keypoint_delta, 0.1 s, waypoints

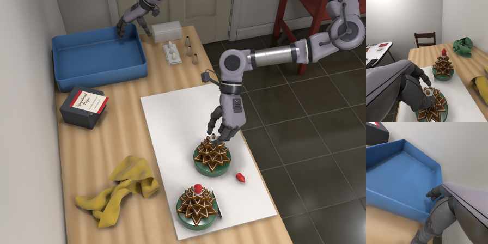R -204 1010 1267, 0 100 0, -100 0 -5, 96, tips 15 -12 123, 26 105 124, 5 106 125, -16 106 122, -40 102 103. L 84 915 679, -43 89 -13, -43 -7 90, 14, tips 15 -26 125, 22 -66 126, 5 -44 75, -11 -40 66, -27 -38 59. Base. Camera 1062, -1 78 63, 100 1 0

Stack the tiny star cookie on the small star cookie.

R500499500 L446438407499499503503500495t500500500i500500500m500500500r500500501l500500500 B500499501
